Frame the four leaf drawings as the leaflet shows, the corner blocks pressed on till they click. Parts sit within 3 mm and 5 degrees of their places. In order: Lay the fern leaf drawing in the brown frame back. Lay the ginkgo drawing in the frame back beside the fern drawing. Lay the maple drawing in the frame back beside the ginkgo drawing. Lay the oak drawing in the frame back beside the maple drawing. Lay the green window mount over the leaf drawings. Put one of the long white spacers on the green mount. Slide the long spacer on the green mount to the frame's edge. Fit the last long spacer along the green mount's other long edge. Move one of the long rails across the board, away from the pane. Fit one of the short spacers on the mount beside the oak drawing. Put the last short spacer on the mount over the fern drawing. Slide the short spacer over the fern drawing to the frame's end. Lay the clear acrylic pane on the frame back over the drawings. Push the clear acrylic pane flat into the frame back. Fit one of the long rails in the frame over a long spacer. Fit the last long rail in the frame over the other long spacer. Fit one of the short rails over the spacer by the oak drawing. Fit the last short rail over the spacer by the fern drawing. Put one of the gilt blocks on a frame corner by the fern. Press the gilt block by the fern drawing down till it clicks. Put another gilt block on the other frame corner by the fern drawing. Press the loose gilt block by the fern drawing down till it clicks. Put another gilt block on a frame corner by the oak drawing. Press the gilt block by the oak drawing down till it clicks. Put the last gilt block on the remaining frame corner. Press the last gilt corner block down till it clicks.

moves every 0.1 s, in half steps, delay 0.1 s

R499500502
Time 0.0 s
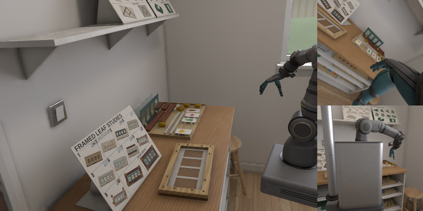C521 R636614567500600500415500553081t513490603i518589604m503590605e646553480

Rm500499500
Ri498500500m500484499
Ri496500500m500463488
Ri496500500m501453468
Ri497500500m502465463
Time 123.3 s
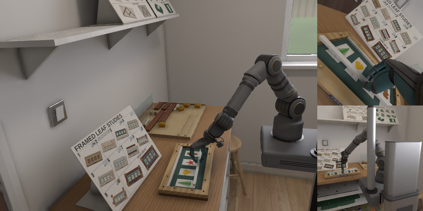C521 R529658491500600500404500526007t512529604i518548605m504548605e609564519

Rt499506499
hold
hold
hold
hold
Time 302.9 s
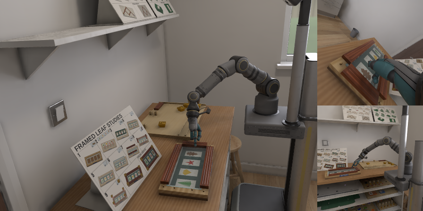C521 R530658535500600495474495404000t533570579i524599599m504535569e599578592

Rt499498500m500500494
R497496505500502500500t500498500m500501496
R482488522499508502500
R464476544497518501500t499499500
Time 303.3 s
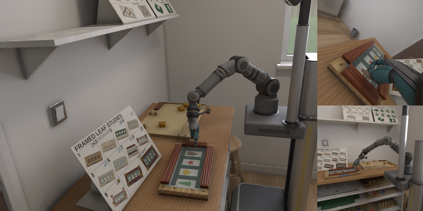C521 R530658535500600495474495404000t528566579i524593602m504534555e599578592

R442464569496528503500
R429456587496534503500
R423458602496538503500
R425466612496540503500
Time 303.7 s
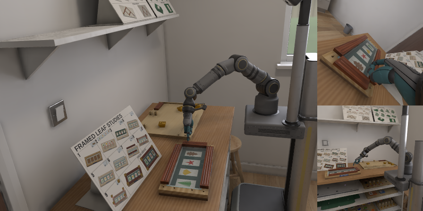C521 R522653544498600493462493408000t527566579i524593602m504534554e599577595

R430478619496542503500e494500529
R434488625495542504500e493502530
R437494627495542504500
R441496629495540504500
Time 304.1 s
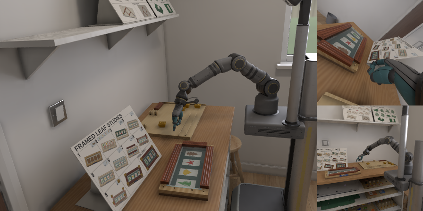C521 R510648563495600492441490420000t527566579i524593602m504534554e598577600

R444498631497540505500
R446500632497540505500
R450500634497542505500
R453500636497542505500
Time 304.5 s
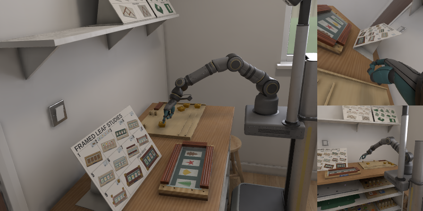C521 R500648584490599492424487436000t527566579i524593602m504534554e596578607

R459498636497542505500
R466498637498540504500
R472498638500540504500
R478500639500538504500
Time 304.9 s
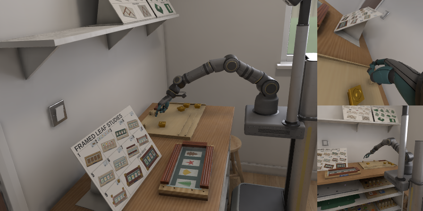C521 R492648607486599493412484456000t527566579i524593602m504534554e594581613

R483500639499538506500
R487500639499538506500e493518530
R491498641499538506500
R492498642500540504500
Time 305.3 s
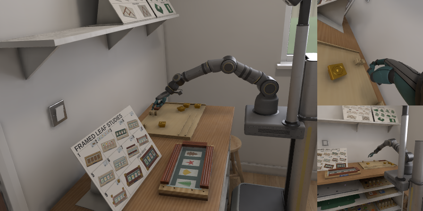C521 R488648630482598496405481476000t527566579i524593602m504534554e592584619

R495500641500538504500
R497502642500538504500
R502508640502538505500
R508512639501538507500
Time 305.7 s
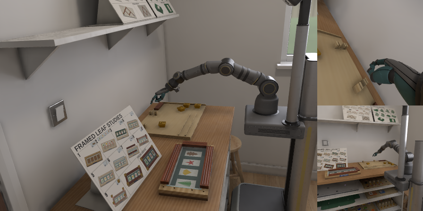C521 R487648654479598500402479498000t527566579i524593602m504534554e591589625

R515518638502536505500
R521524634502536505500
R525532627502534505500
R523540613502530505500
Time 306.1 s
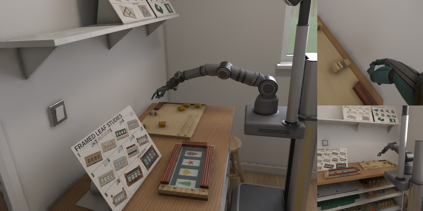C521 R489651677477597505405476519000t527566579i524593602m504534554e590596632

R518548579501520503500
R509550543
R502538514
hold
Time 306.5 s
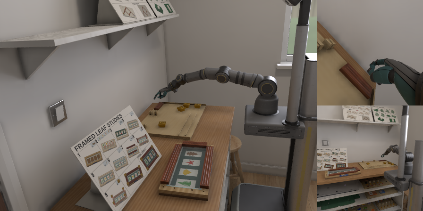C521 R492658692476597508408475531000t527566579i524593602m504534554e590604638

R500506500
hold
hold
hold
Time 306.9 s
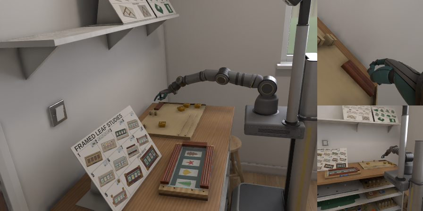C521 R492661693476597508409475532000t527566579i524593602m504534554e590606639

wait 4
R501498498
hold
hold
hold
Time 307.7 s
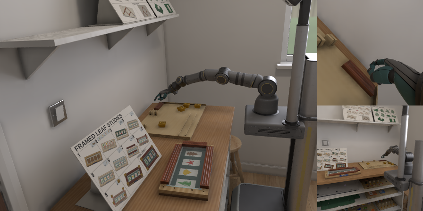C521 R492661692476597509409475531000t527566579i524593602m504534554e590605639

hold
R502518501499502502500
R503538499
R503550499
R501548498
